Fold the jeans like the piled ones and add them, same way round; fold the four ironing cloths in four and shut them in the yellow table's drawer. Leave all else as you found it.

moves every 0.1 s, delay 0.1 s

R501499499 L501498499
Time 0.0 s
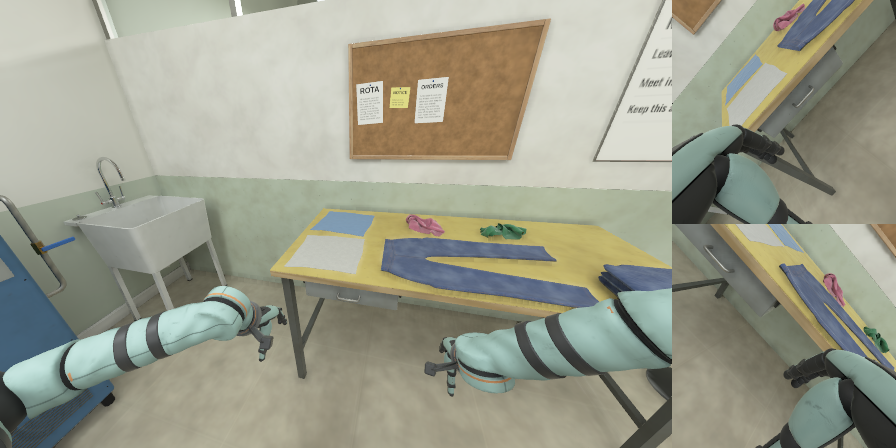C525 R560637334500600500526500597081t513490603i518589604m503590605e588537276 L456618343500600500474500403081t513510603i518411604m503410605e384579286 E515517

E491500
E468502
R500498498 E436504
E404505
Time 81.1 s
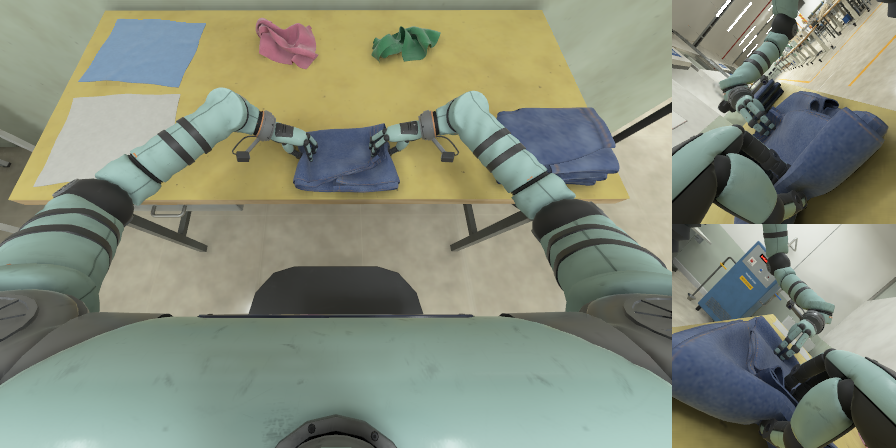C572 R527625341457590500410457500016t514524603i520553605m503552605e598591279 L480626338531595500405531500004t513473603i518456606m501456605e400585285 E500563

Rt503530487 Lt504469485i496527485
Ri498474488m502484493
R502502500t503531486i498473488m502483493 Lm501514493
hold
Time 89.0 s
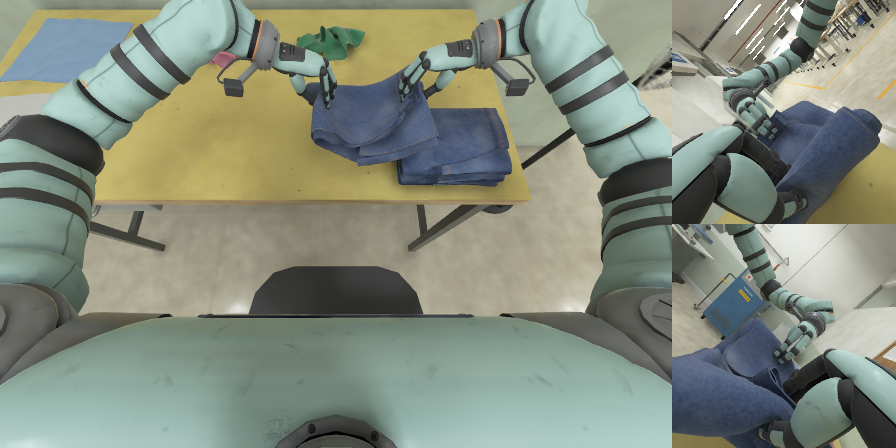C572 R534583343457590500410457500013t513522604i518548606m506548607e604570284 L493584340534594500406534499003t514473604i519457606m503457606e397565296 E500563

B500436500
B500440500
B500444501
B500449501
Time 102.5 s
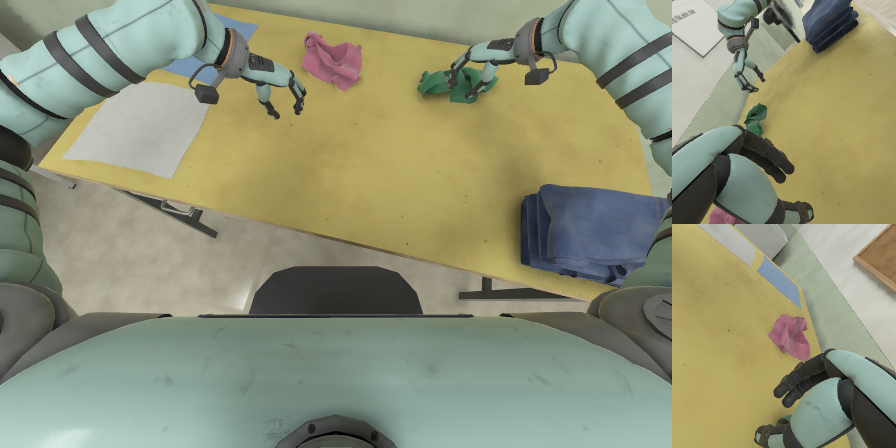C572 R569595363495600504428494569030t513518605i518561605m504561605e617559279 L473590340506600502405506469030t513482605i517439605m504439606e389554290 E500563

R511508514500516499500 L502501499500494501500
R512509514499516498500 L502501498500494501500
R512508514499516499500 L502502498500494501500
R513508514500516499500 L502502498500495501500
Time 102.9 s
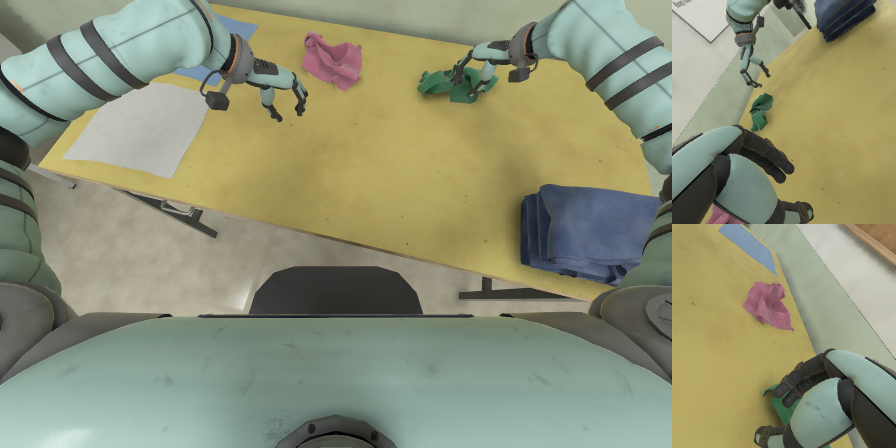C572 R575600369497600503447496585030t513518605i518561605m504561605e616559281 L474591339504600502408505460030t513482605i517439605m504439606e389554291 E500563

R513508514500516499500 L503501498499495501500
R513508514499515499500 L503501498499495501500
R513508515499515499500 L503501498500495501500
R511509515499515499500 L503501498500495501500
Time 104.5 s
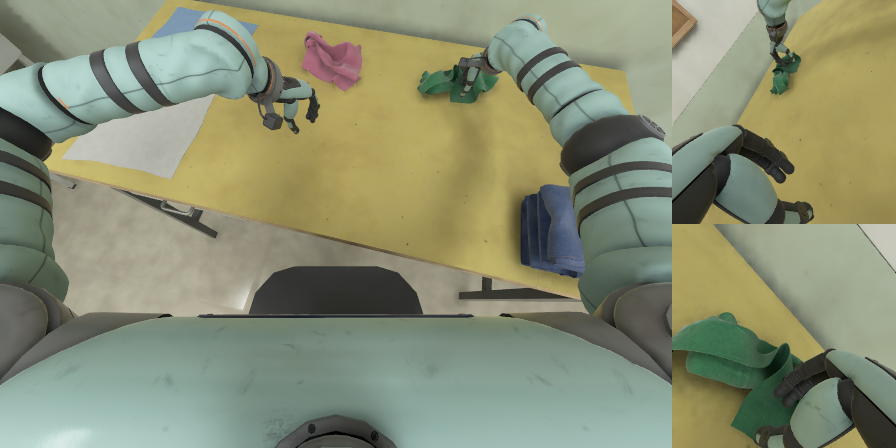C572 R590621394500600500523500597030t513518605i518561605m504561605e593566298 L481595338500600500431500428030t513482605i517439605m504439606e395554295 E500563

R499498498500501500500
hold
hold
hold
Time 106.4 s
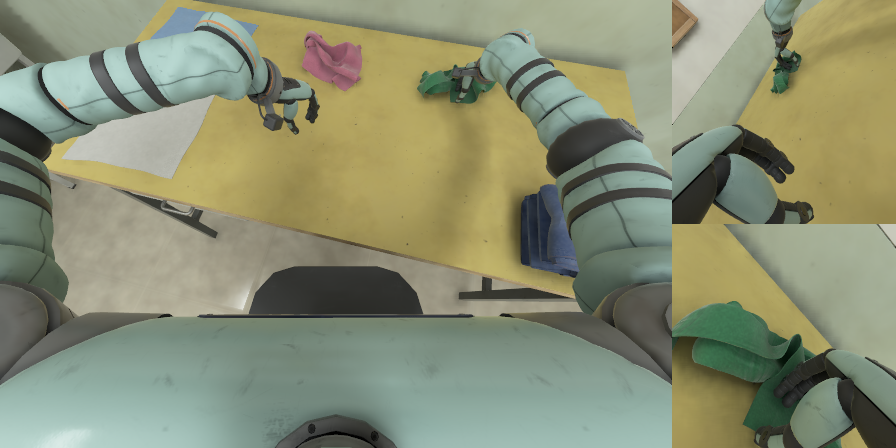C572 R589627395500600500524500597030t513518605i518561605m504561605e590568299 L481596337500600500431500427030t513482605i517439605m504439606e395554295 E500563

R500500498
R500501498
R499501498 L500499499
R499501498
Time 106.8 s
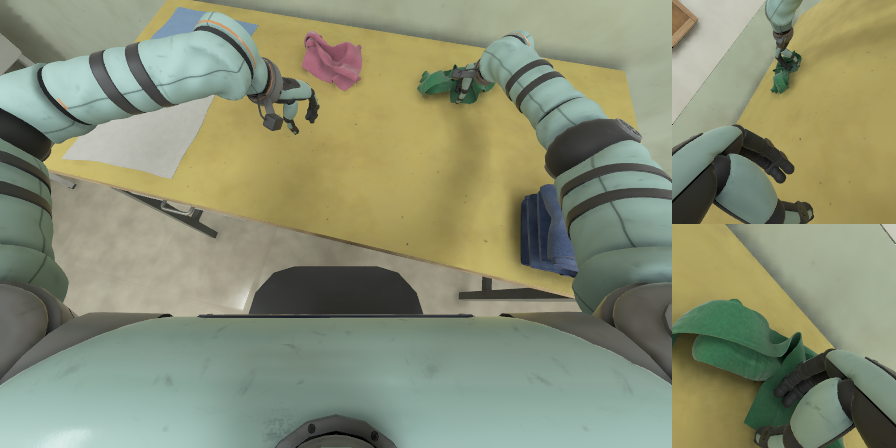C572 R590628395500600500524500597030t513518605i518561605m504561605e590568299 L481596337500600500431500427030t513482605i517439605m504439606e395554295 E500563

hold
R499500498
R499501498
hold
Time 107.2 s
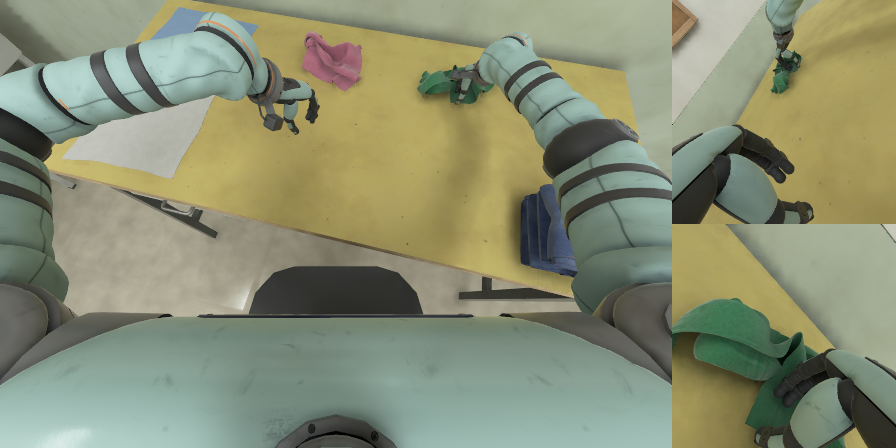C572 R590628395500600501524499597030t513518605i518561605m504560605e590569299 L481596338500600500431500427030t513482605i517439605m504439606e395554295 E500563

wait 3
R500501498t500506500i500496500m500495500
R500501499
R500501500
Rt500506500i500496500m500495500
R500501500t500506499i500496500m500495500
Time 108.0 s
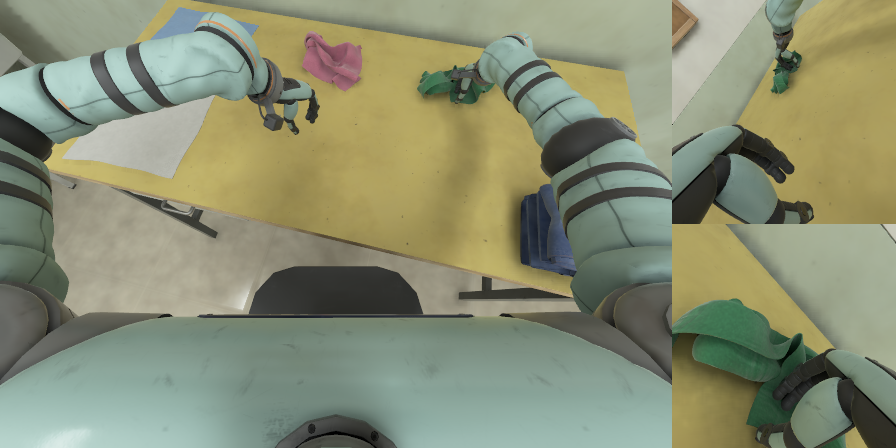C572 R590628395500600501524499597024t513520605i517557605m504556605e589568300 L481596338500600500431500427030t513482605i517439605m504439606e395554296 E500563

Rt500506499i500496500m500495500
R501501500t500507499i500496500m500495500
R500501500i500496500m500495500
R500501499i500497500m500496500
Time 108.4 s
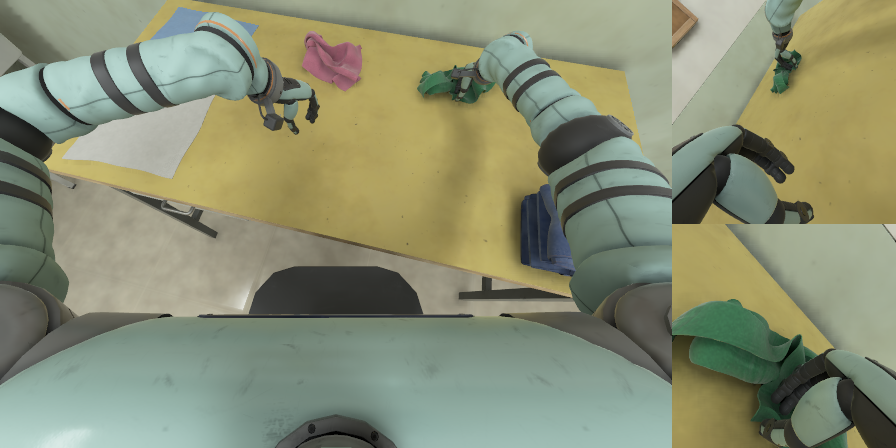C572 R590628396500600501523499597013t512526604i518553605m504551605e587568301 L481596338500600500431500427030t513482605i517439605m504439606e395554295 E500563

R500501499t500503500i500497500m500496500
R500501499t500503500i500497500m500496500
R500501499t500504500i500497500m500496500
Rt500504500i500497500m500496500
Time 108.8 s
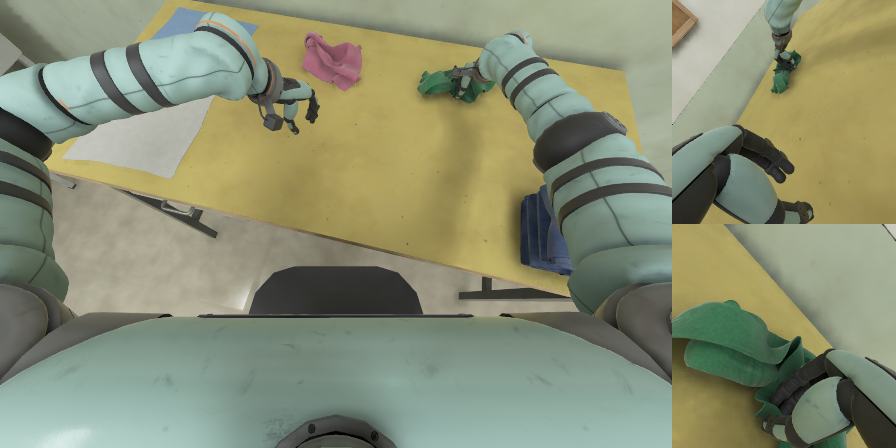C572 R590628397500600501524499597005t513529604i517549605m504546605e585568302 L481596338500600500431500427030t513482605i517439605m504439606e395554295 E500563

Rt500504500i500497500m500496500
Rt500505500i500497500m500496500
Rt500506500i500496500m500495500
R500501497t500501499i500496500m500500499
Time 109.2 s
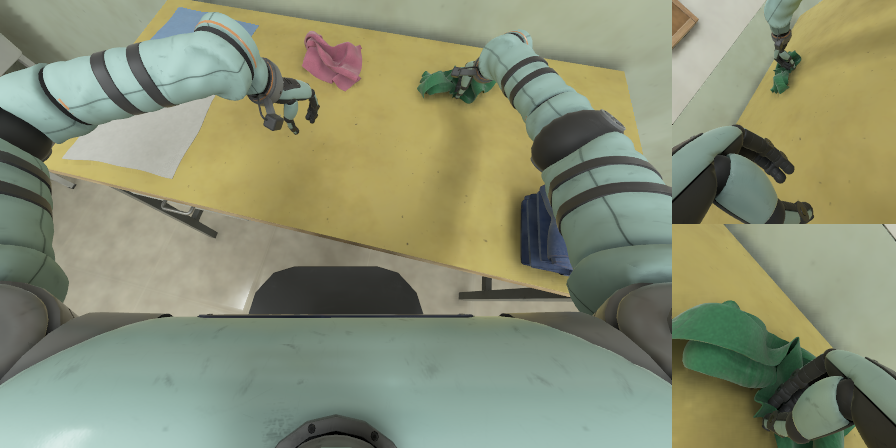C572 R590628397500600501524499597001t512531605i517546605m504543605e585567302 L481596338500600500431500427030t513482605i517439605m504439606e395554295 E500563

Rt500501499i500495500m500500499
Ri500494499
Rt500504499i500498499
Rt502517495i499491496m500495498
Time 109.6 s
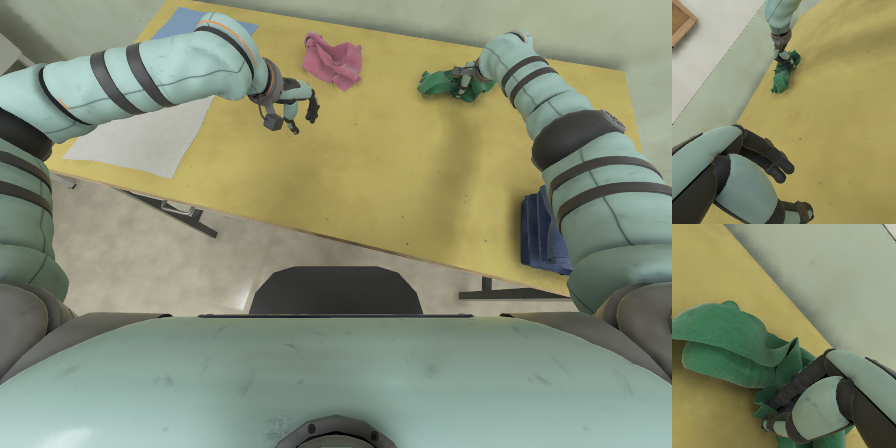C572 R590628397500600501524499597001t512530605i518544606m504543605e585567302 L481596338500600500431500427030t513482605i517439605m504439606e395554295 E500563

Rt503529487i498484491m500491495
Rt505537480i498478487m501487493
hold
hold
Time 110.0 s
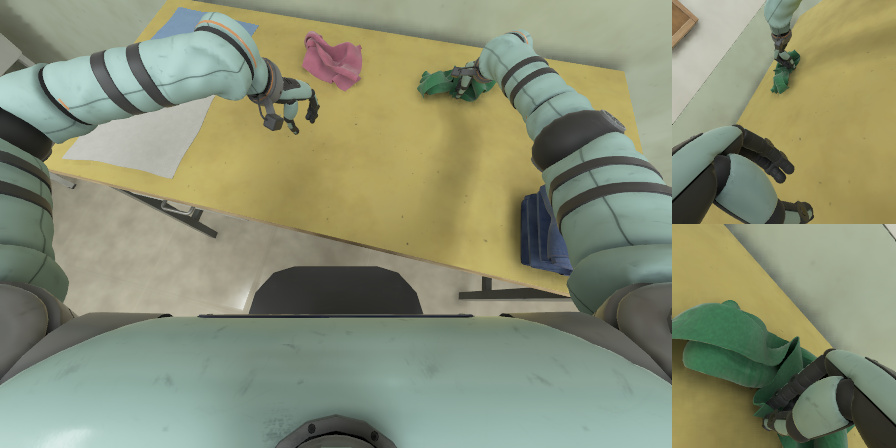C572 R590628397500600501524499597000t512531605i518543606m501543605e585567302 L481596338500600500431500427030t513482605i517439605m504439606e395554295 E500563

R499496496500499499500
R499489492499497499500
R498482487499495500500
R496480482500494500500
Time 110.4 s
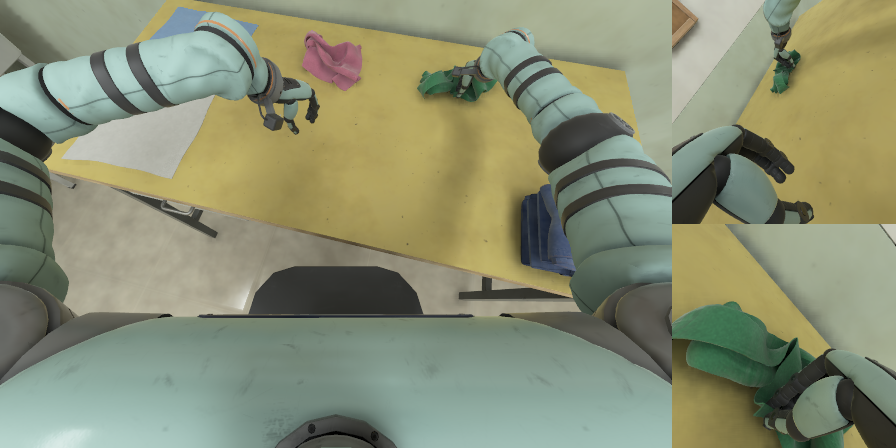C572 R590626396501600500522500598000t512532605i518543606m503543606e589567300 L481596338500600500431500427030t513482605i517439605m504439606e395554295 E500563

R496481479500493500500
R496483476500492501500
R495487475500491501500
R495491476500491500500
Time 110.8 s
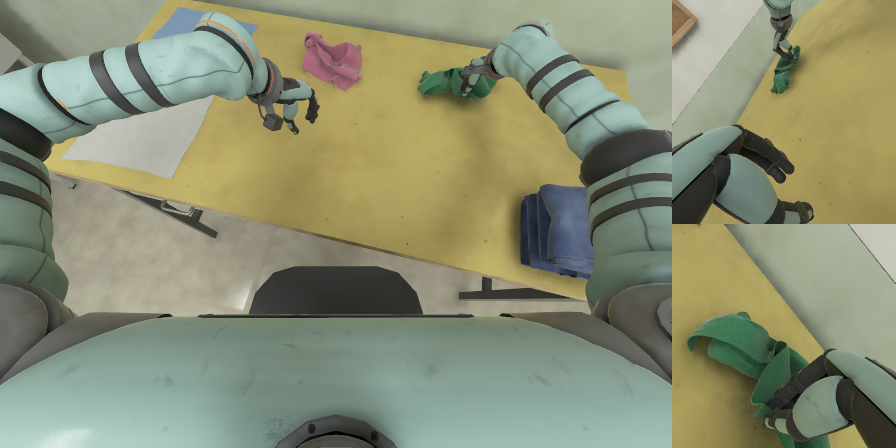C572 R588619387501600500511500599000t512532605i518543606m503543606e602567292 L481596338500600500431500427030t513482605i517439605m504439606e395554295 E500563

R496493477499492501500
R497495478499493501500
R497497485500495500500
hold
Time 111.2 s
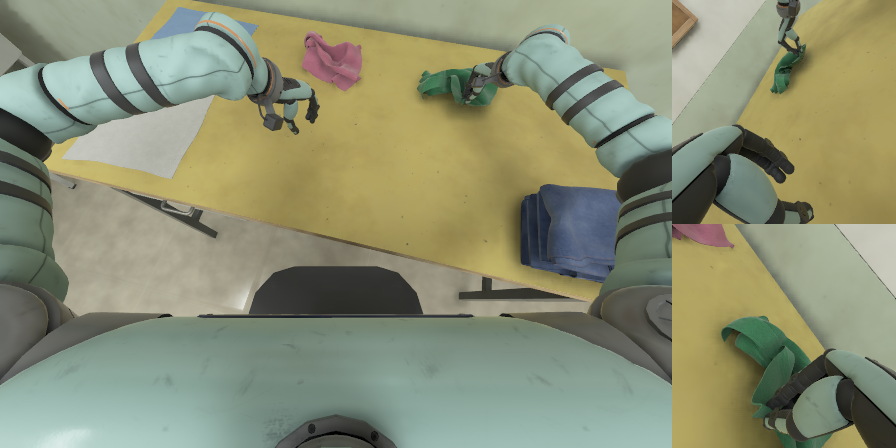C572 R587616378501600500499500600000t512532605i518543606m503543606e611566284 L481596338500600500431500427030t513482605i517439605m504439606e395554295 E500563

hold
hold
R500498499
hold
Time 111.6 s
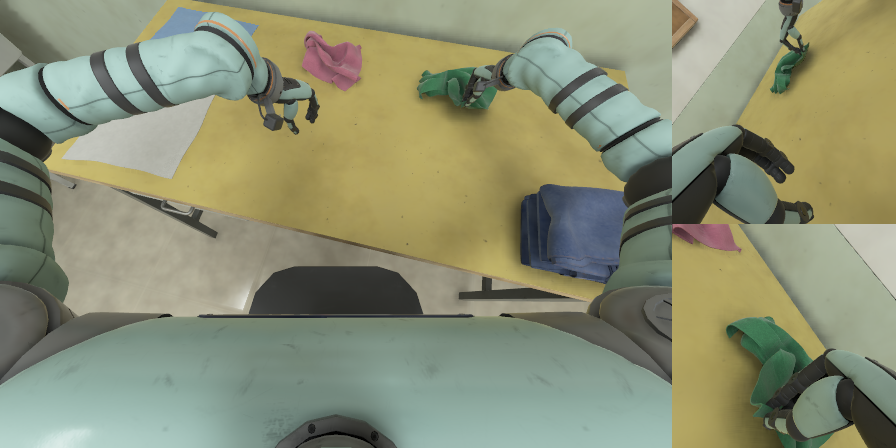C572 R586616376501600500497500600000t512532605i518543606m503543606e612566283 L481596338500600500431500427030t513482605i517439605m504439606e395554295 E500563

R499498495500499500500
R497497486500495500500
R495496478500492500500
R494496473500491501500
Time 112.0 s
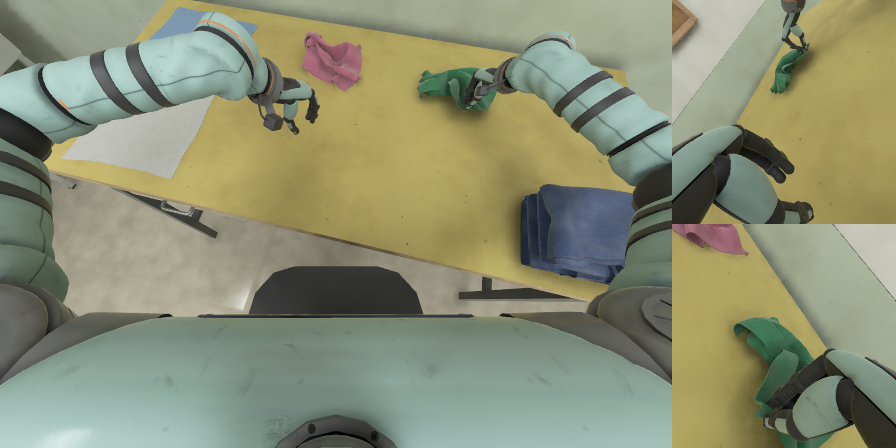C572 R586616372501600500492500600000t512532605i517543606m503543606e614565281 L481596338500600500431500427030t513482605i517439605m504439606e395554295 E500563

R494496470500490501500
R493497467499489500500
R493498466499488500500
R492498465500488500500
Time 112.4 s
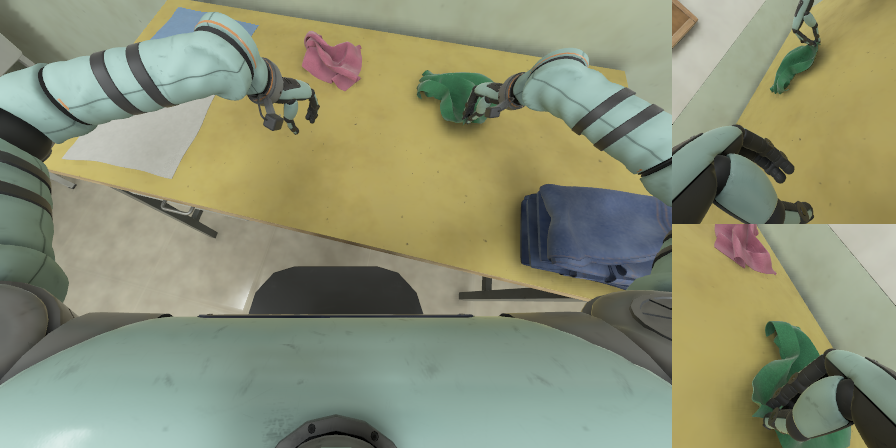C572 R583615359501600500477500597000t512532605i517543606m503543606e621563272 L481596338500600500431500427030t513482605i517439605m504439606e395554295 E500563

R492498463500488500500
R492498462499487500500
R491498462499487501500
R490499462499488501500
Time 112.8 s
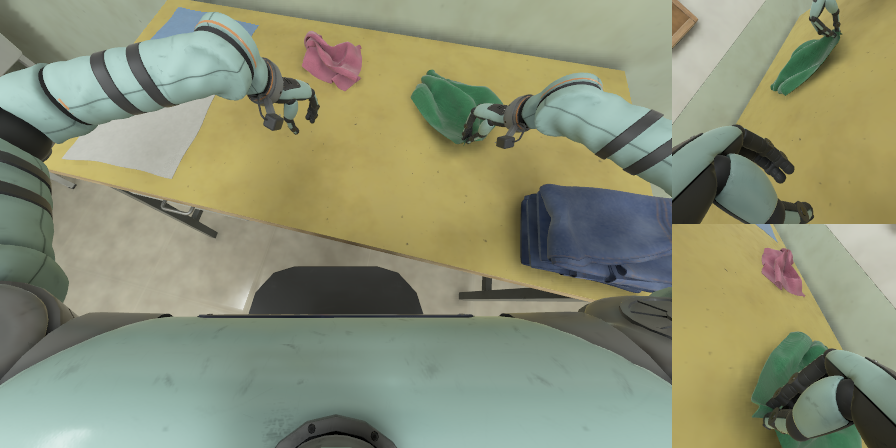C572 R580615343501600501459500591000t512532605i517543606m503543606e627557262 L481596338500600500431500427030t513482605i517439605m504439606e395554295 E500563

R490500462499488500500
R490501463500489500500
R491501464500489500500
R491502464499489500500
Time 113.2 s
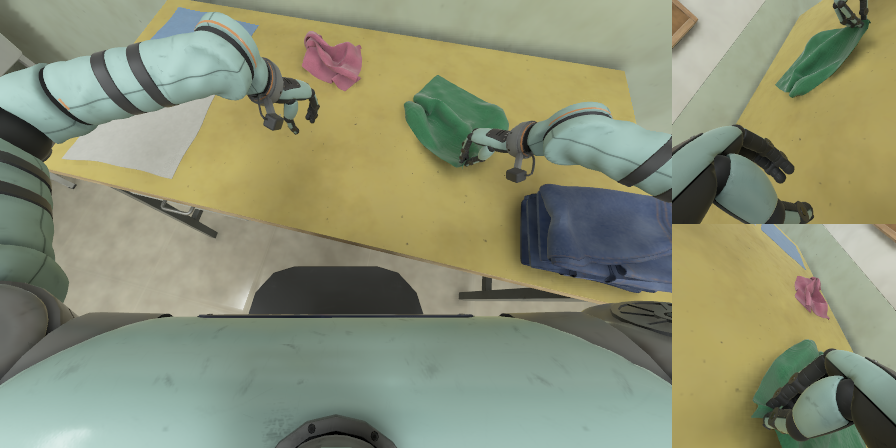C572 R576616327501600501444500583000t513532605i517543606m503543606e631551253 L481596338500600500431500427030t513482605i517439605m504439606e395554295 E500563

R491503466499490501500
R492503468500491501500
R493503471500492500500
R493503473499493500500
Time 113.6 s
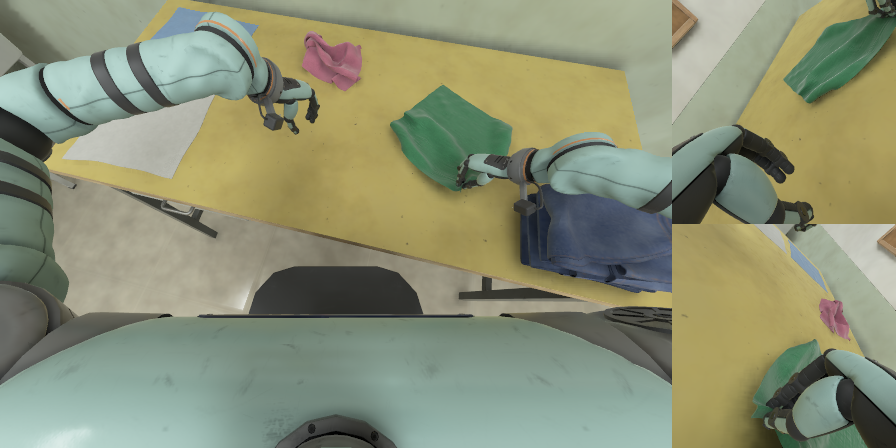C572 R573617313500600501432499573000t513532605i517543606m503543606e633544247 L481596338500600500431500427030t513482605i517439605m504439606e395554296 E500563

R494502478499494500500
R497501488
hold
hold
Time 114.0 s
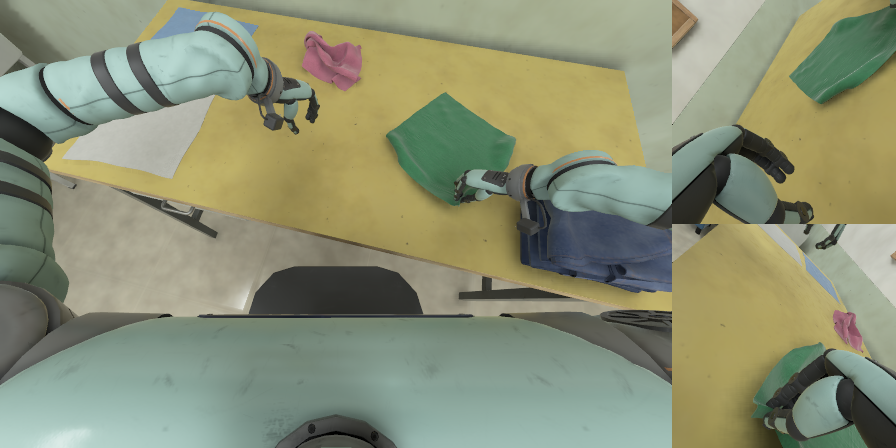C572 R571619306500600500427500569000t513532605i517543606m503543606e633540244 L481596338500600500431500427030t513482605i517439605m504439606e395554296 E500563

R499498499
hold
R501496499500499500500
R505490501500498500500
R509484502500497500500
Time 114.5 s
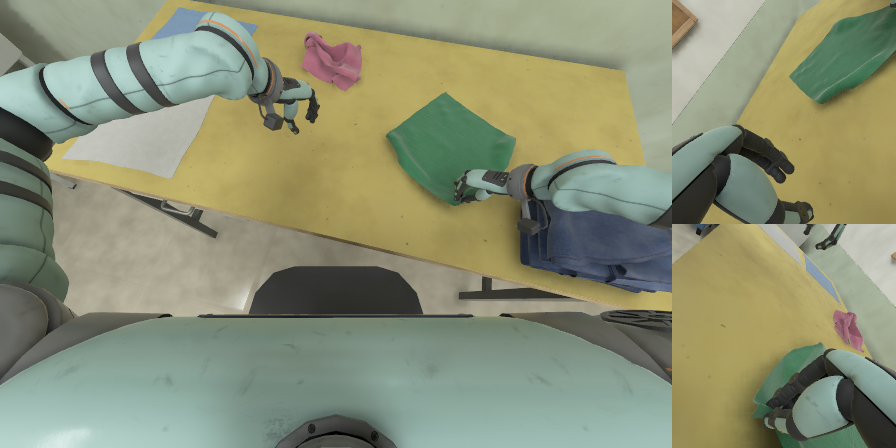C572 R571618306500600500427500568000t513532605i517543606m503543606e633539244 L481596338500600500431500427030t513482605i517439605m504439606e395554296 E500563

R512480503500496500500
R514479504500496500500
R515478504500495500500
R517477504500495500500
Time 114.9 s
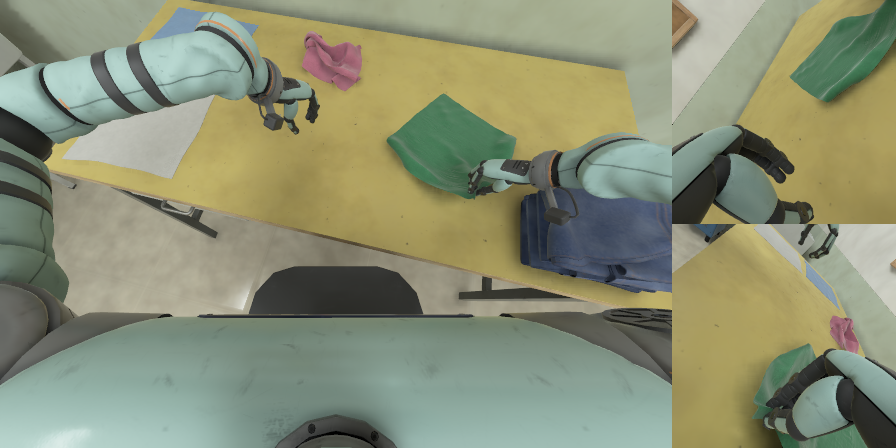C572 R577611308500600500424500564000t513532605i517543606m503543606e632529243 L481596338500600500431500427030t513482605i517439605m504439606e395554296 E500563

R519476505500495500500
R520477505500494500500
R521478505500494500500
R522478505500494500500
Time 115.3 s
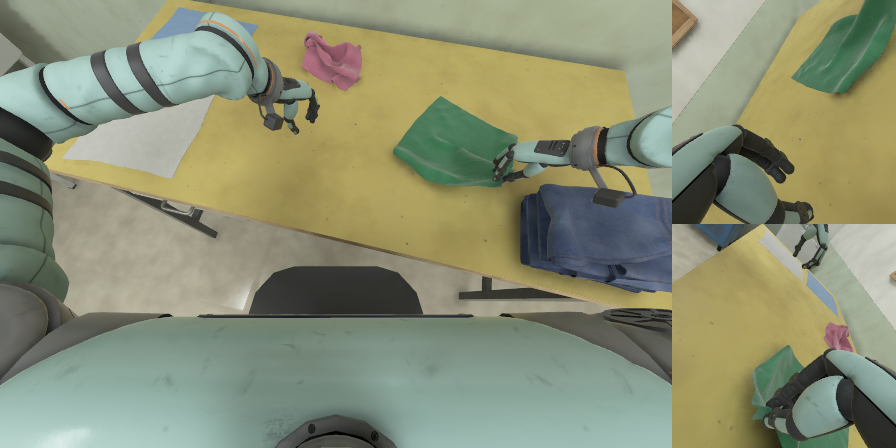C572 R585601310500600500418500558000t513532605i517543606m503542606e629519241 L481596338500600500431500427030t513482605i517439605m504439606e395554296 E500563

R523478505500494500500
R523480505500494500500
R523482505500494500500
R522483505500494500500
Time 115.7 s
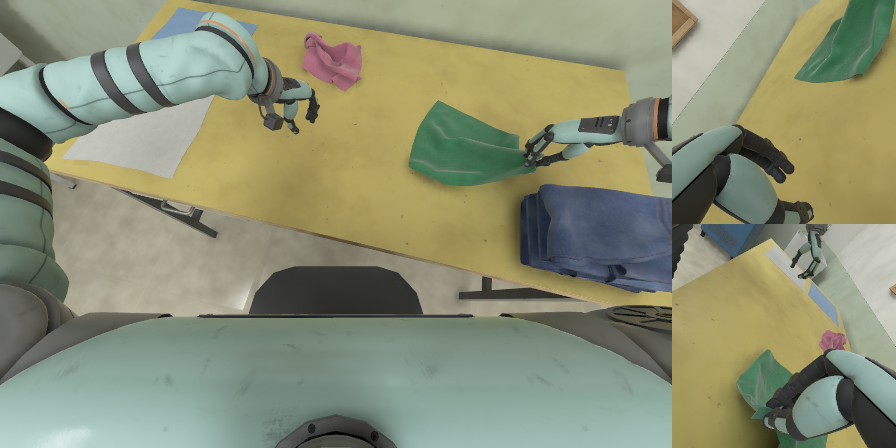C572 R595592313500600500413500550000t513532605i517543606m503542606e627515240 L481596338500600500431500427030t513482605i517439605m504439606e395554296 E500563

R520485504500495500500
R518487504500496499500
R515490503500497499500
R513491502500497500500
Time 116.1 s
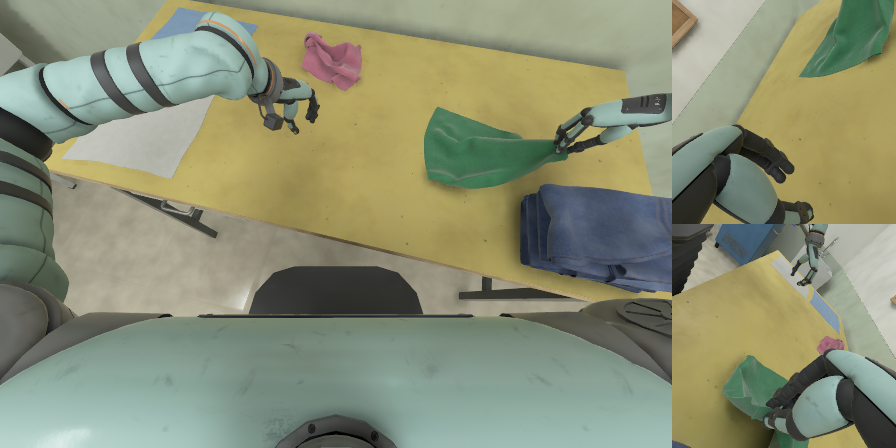C572 R605586316500600500410500543000t513532605i517543606m503542606e628517240 L481596338500600500431500427030t513482605i517439605m504439606e395554296 E500563

R510492502500497500500
hold
hold
hold
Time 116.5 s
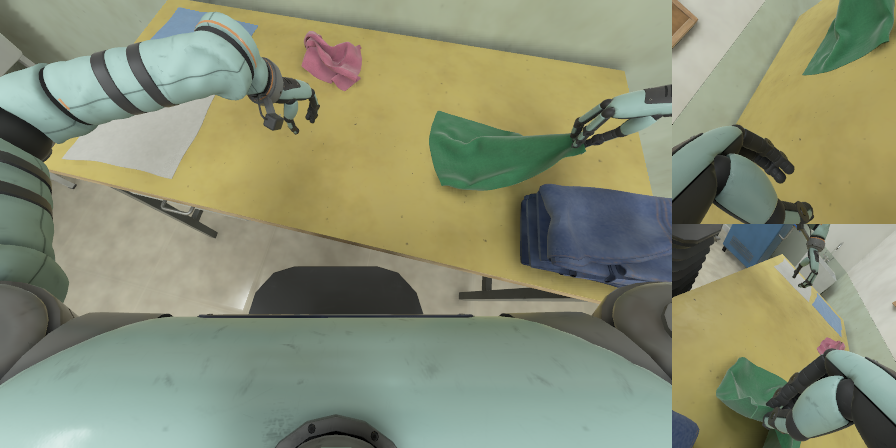C572 R609584317500600500408500540000t513532605i517543606m503542606e629520241 L481596338500600500431500427030t513482605i517439605m504439606e395554295 E500563

hold
hold
R500498499
R501498503500501500500
R502498512500505500500
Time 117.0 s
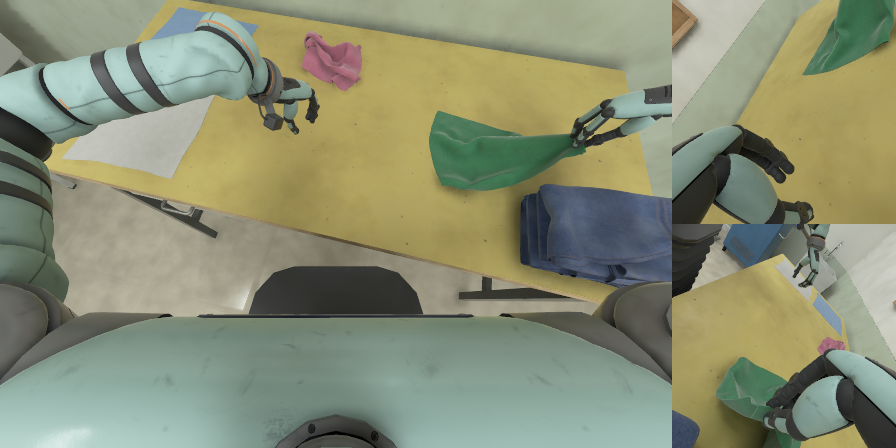C572 R610584317500600500408500540000t513532605i517543606m503542606e629520241 L481596338500600500431500427030t513482605i517439605m504439606e395554295 E500563

R503499519500508500500
R505499524501510500500e498503517
R506499526501511500500
R506498528500512499500
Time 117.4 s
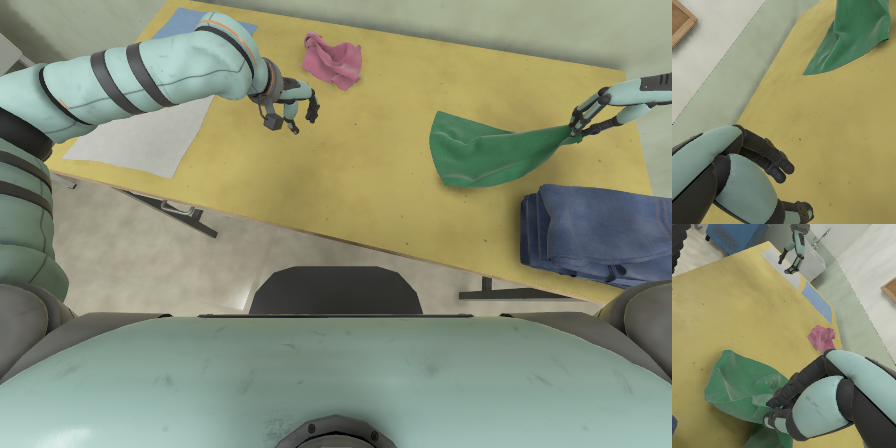C572 R611584325499600500413500549000t513532605i517543606m503542606e629521246 L481596338500600500431500427030t513482605i517439605m504439606e395554296 E500563

R506500529500513499500
R506500530501514500500
R506500531501514500500
R506500531501513499500
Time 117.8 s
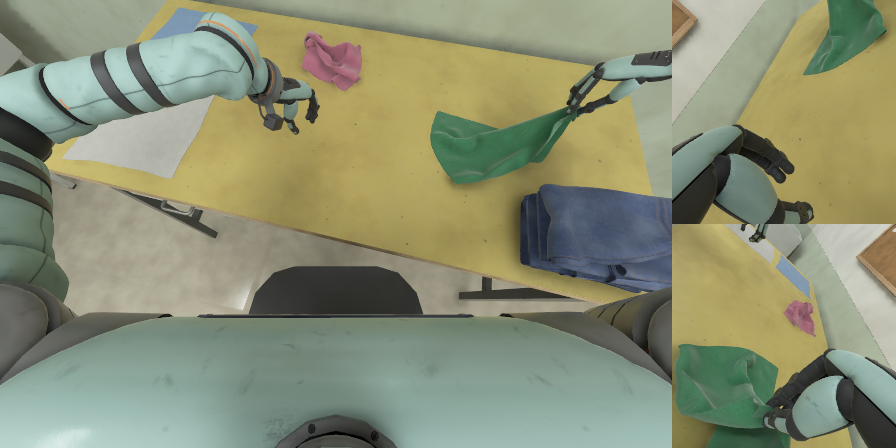C572 R615585338499600500424500565000t513532605i517543606m503542606e628523255 L481596338500600500431500427030t513482605i517439605m504439606e395554295 E500563

R504501531501513499500
R502501530501513500500
R500501529501512500500
R498501528500512499500
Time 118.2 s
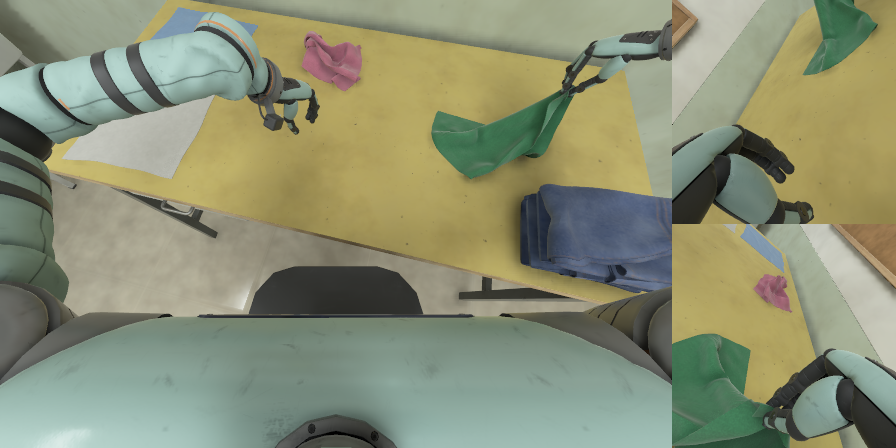C572 R617586353500600500439500579000t513532605i518543606m503542606e625526265 L481596338500600500431500427030t513482605i517439605m504439606e395554295 E500563

R498502526500511499500
R497502523501509500500
R497501516501507500500
R498499507
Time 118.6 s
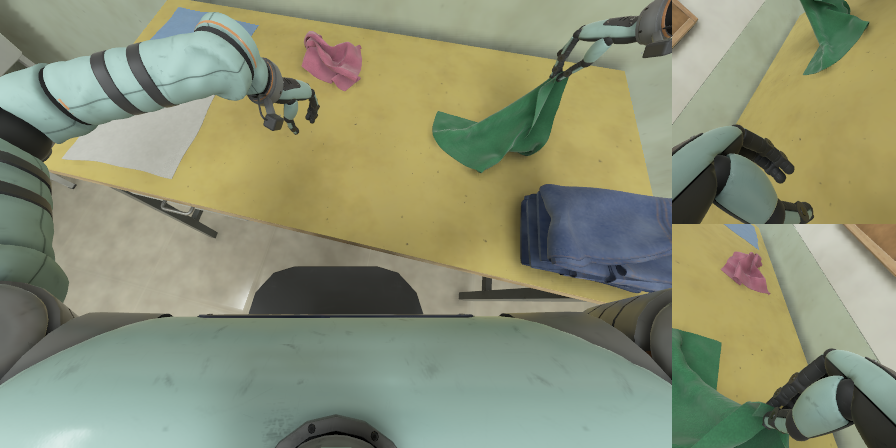C572 R617587365500600500452500588000t513532605i518543606m503542606e621528274 L481596338500600500432500427030t513482605i517439605m504439606e395554295 E500563

R499498500
hold
hold
hold
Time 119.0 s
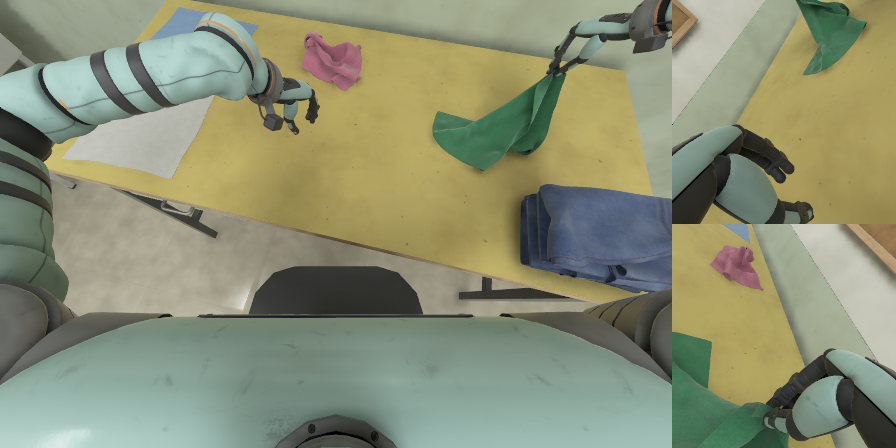C572 R616588367500600500455500589000t513532605i518543606m503542606e620529276 L481596338500600500431500427030t513482605i517439605m504439606e395554295 E500563

hold
R498499499
hold
hold
hold
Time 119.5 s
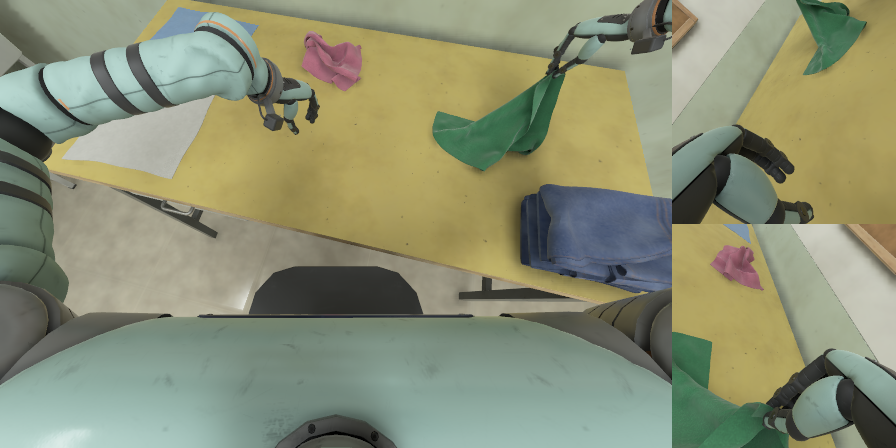C572 R616588367500600500455500589000t513532605i518543606m503542606e620529276 L481596338500600500431500427030t513482605i517439605m504439606e395554295 E500563

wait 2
R493490495
R487482492501500500500
R484478489502500500500
R482477488502499501500
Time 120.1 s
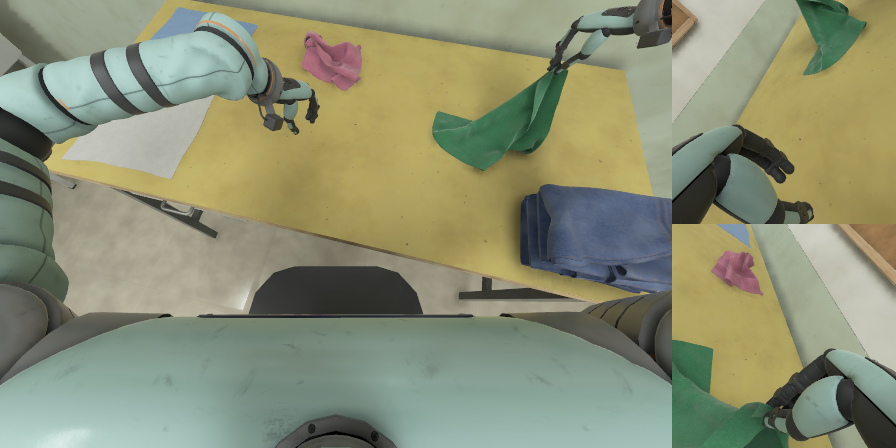C572 R613583365500600501455499589000t513532605i518543606m503542606e621527273 L481596338500600500431500427030t513482605i517439605m504439606e395554295 E500563

R480476488502499501500
R479476488502499501500
R477476488502499501500
R475476487502499502500
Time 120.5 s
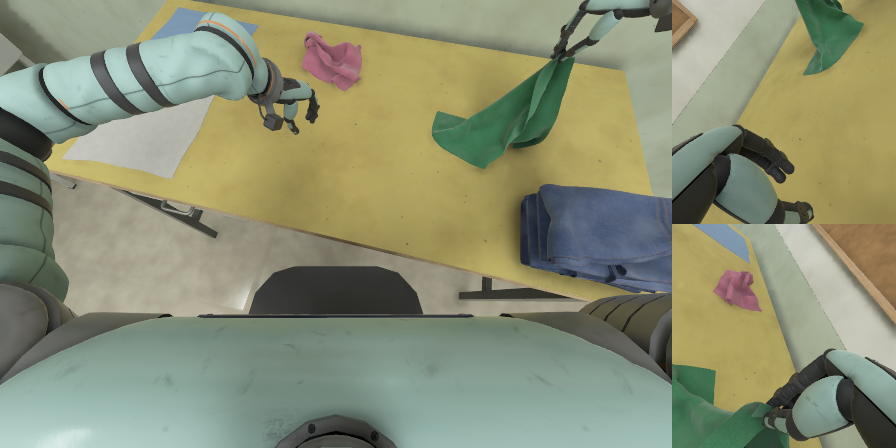C572 R604574360499600505454495588000t513532605i518543606m503542606e623522267 L481596338500600500431500427030t513482605i517439605m504439606e395554295 E500563

R473476486502499502500
R472477486502499502500
R471478485503498502500
R470479485503498502500
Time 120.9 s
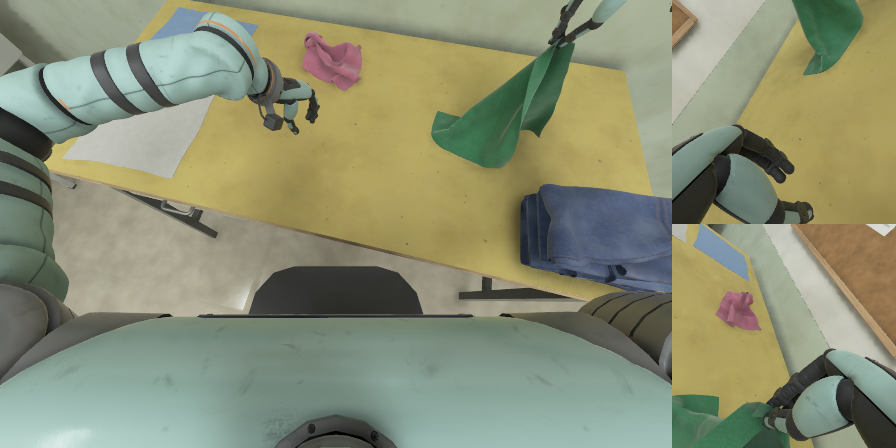C572 R592564354496600508452491587000t513532605i518543606m503542606e625518261 L481596338500600500431500427030t513482605i517439605m504439606e395554295 E500563

R469480486503499502500
R469480486503499502500
R469482486503498502500
R470483487503498502500
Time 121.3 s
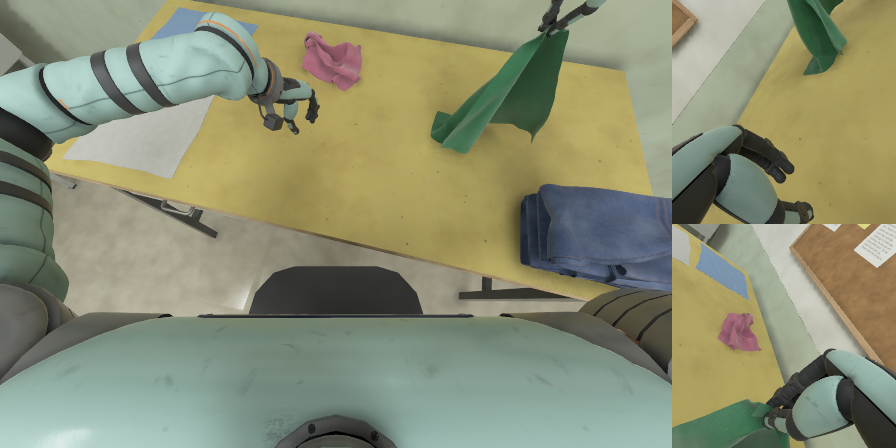C572 R579556348493599513451485586000t513532605i518543606m503542606e625516257 L481596338500600500431500427030t513482605i517439605m504439606e395554295 E500563

R470485488503499503500
R471487488504499503500
R472488488504498502500
R473488489503498502500e497494503
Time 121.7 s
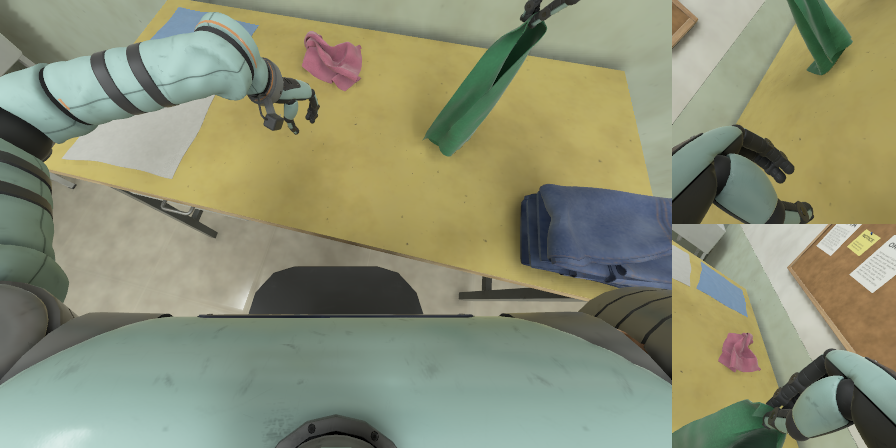C572 R566550344490598519450479584000t513532605i518543606m503542606e625515256 L481596338500600500431500427030t513482605i517439605m504439606e395554295 E500563

R476490490503499502500e496494504
R479492491503499502500
R487495495
hold
